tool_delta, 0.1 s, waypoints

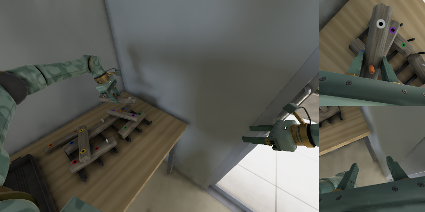R 357 385 270, -46 71 53, 75 0 66, 66. L -235 402 514, 34 94 -3, -9 0 -100, 39. Base. Head 20 41. Camera 578, 0 66 75, 100 0 0

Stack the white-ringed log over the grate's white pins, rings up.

R500500500501499499500 L520509507491500525490 B501500500 E499500
